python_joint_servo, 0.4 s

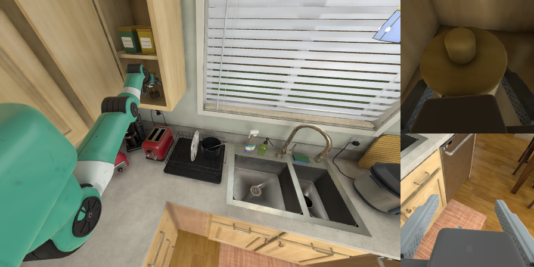R joints 0 13 100 0 -55 0, 535 -199 277, 84 0 -54, 0 -100 0, 80. L joints 82 86 23 0 -52 0, 104 934 566, 12 83 -54, 99 -14 0, 80. Torso joints 634. Base. Head 78 42. Camera 217 82 884, 16 73 -67, 98 -21 0
right.servo_j([0.000, 0.224, 1.740, -0.001, -0.961, 0.001])
right.gripper.move(0.080)
left.servo_j([1.431, 1.506, 0.409, 0.000, -0.916, -0.001])
left.gripper.move(0.080)
torso.move(0.634)
base.move(0.000, 0.000, 0.000)
head.move(1.360, 0.733)

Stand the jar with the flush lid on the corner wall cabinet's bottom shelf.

right.servo_j([0.001, 0.223, 1.741, 0.000, -0.961, -0.001])
left.servo_j([1.431, 1.500, 0.421, 0.000, -0.922, -0.001])
base.move(-0.008, -0.056, 0.000)
